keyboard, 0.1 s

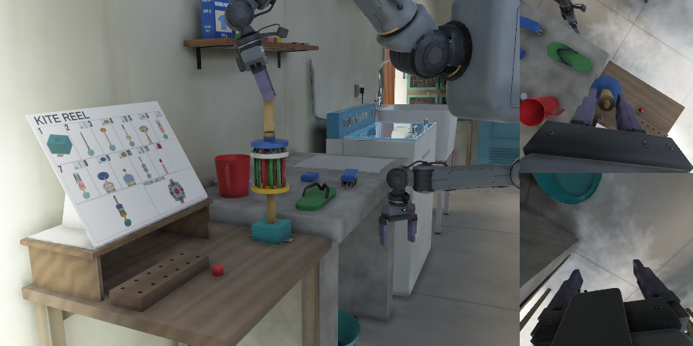R 432 549 1494, 0 100 0, 95 0 31, 94. L 21 59 1255, 33 94 1, -10 5 -99, 36. Base. Camera 1147, -1 21 98, 100 3 0

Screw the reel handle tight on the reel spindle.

L> f2 e2 j3
